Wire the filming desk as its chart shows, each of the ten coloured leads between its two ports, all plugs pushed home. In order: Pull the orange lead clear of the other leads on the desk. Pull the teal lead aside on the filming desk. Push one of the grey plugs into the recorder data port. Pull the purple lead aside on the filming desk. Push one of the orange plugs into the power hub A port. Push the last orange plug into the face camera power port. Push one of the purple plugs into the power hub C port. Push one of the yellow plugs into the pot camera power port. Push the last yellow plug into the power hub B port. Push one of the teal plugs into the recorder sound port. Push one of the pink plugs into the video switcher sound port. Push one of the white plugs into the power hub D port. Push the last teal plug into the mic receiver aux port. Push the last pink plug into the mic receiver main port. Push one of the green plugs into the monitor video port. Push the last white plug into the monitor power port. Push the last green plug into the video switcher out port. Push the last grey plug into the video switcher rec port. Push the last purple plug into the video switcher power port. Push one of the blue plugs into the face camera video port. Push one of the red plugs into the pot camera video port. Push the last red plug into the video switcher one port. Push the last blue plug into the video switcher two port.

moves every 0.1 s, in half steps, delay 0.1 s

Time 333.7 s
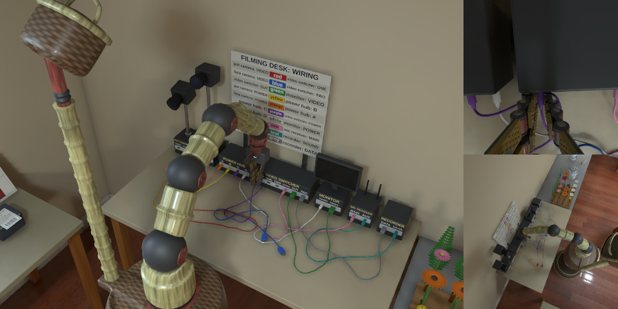C539 R528842628500600500585500448011e491712551

R511496516
R509496511
R504496501
R500496494
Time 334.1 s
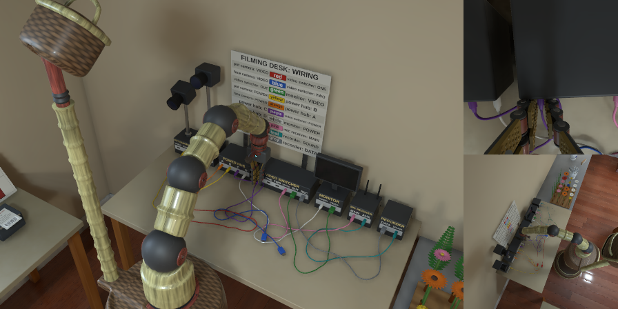C539 R528842629500600499585500448011e492713552

R498496493
hold
hold
hold
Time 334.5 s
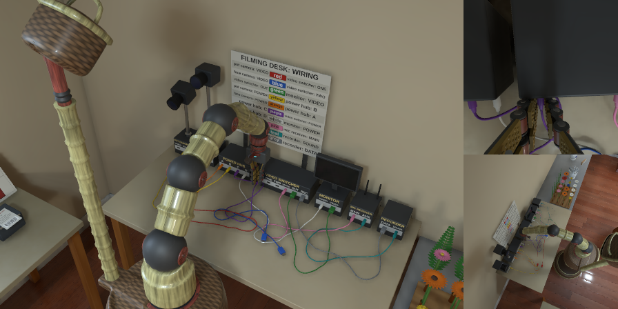C539 R528842629501600501585500448011e491712551

R500494494500500500513
hold
hold
hold
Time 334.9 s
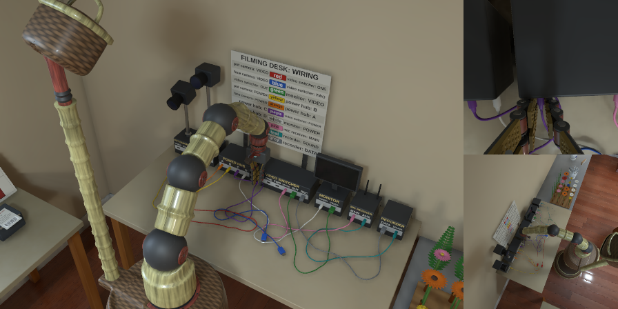C539 R528842628501600500585500448016e491711550

hold
hold
R499496497
R495478490
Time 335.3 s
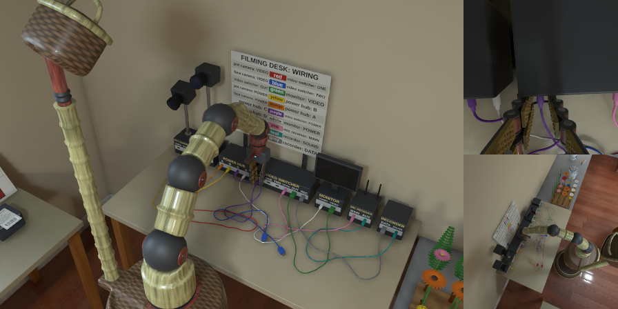C539 R528842628501600500585500448024e491711550

R492458480502502501500
R488444460502514501500
R484448440500528500508
R493464439500546500500
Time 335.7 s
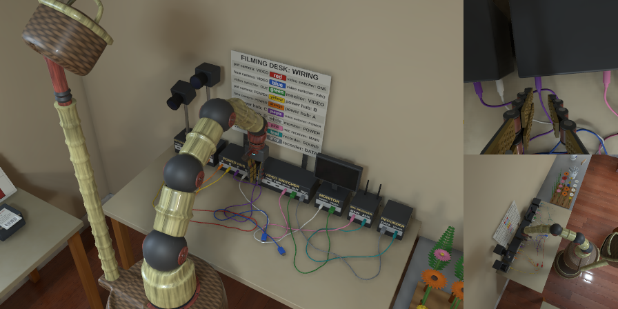C539 R525833621501600502579500439024e488700543

R503480446497558501500
R509490448497564501500
R508492450499564502500
R507490447499564502500
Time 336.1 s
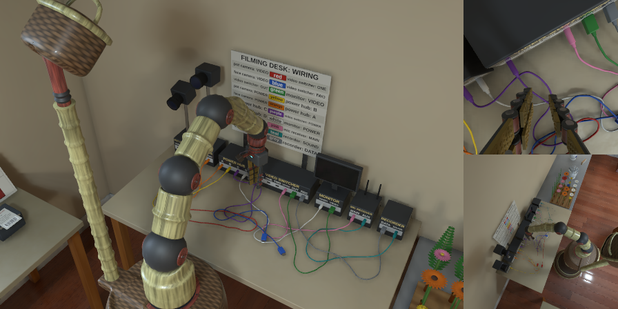C539 R526830611501600501549500413030e488696538

R507486446500564500500
R506488445500564500500
R507488447498564499500
R508490450497564501500
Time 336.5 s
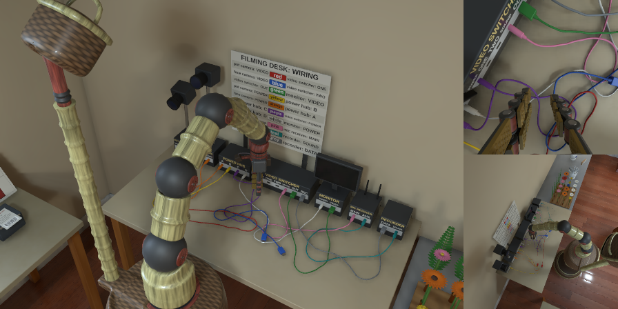C539 R527828598501600501496501400032e488689529

R508490450499564502500
R507490447500564500500
R507488446500564500500
R507488447500564500500
